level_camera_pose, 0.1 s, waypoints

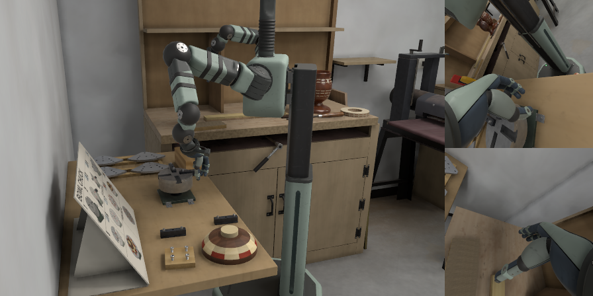R -115 328 2076, 0 100 1, -94 -1 35, 81, tips 13 -10 103, 18 89 104, 3 90 105, -11 90 102. L -71 542 1327, 0 100 -1, -40 -1 -92, 28, tips 13 -19 104, 20 -60 105, 5 -60 105, -8 -34 55. Base. Camera 654, 0 32 95, 100 -1 0
R471582769500600501406499535081t500500500i500500500m500500500r500500500 L482635582500600499460499408028t500500500i500500500m500500500r500500500 B500500500

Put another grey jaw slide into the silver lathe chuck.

L492641567500600500488500401029 B500501500
